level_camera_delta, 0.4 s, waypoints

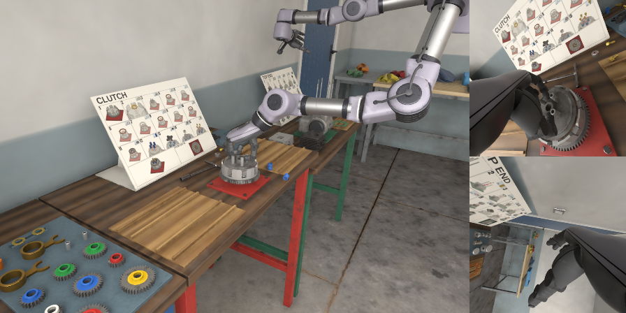R 357 154 1737, 86 45 25, -19 -16 97, 96, tips 15 -12 123, 26 105 124, 5 106 125, -16 106 122, -40 102 103. L 20 411 907, -4 100 -1, 97 4 -22, 15, tips 15 -25 108, 23 -67 110, 5 -43 72, -12 -41 62, -27 -38 57. Base. Camera 492, 1 40 92, 100 -2 0

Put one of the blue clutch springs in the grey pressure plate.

R500500500t500500500i500500500 L500495500500500500499t500500500i500500500m500499501r500501502l500500501 B500500500
